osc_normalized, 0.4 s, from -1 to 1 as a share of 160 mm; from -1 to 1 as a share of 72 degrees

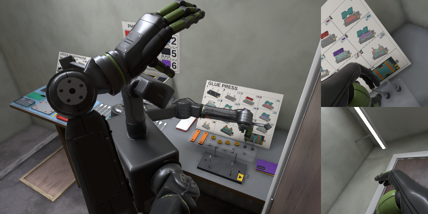R 57 -200 770, 91 15 -39, 39 4 92, 96, tips 15 -12 123, 21 106 124, 4 106 125, -13 107 122, -28 104 102. L 646 50 72, 1 0 -100, -85 -53 -1, 16, tips 16 -32 123, 23 -62 124, 6 -64 124, -10 -40 65, -21 -39 58. Base. Camera -182 -570 920, 38 74 -55, 87 -48 -4

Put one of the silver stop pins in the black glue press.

[0.000, 0.000, 0.000, 0.000, 0.000, 0.000, -1.00, 0.000, 0.000, 0.000, 0.000, 0.000, 0.000, 0.000, 0.000, 0.000, 0.000, 0.000, 0.000, 0.000, 0.000, 0.000, 0.001, 0.000, -0.026, 0.000, 0.000, 0.000, 0.51, -0.010, 0.065, 0.013, 0.004, -0.037, 0.009, 0.006, -0.030, 0.009, 0.001, 0.000, 0.014, -0.001, -0.002, 0.013, 0.000, 0.000, 0.000]
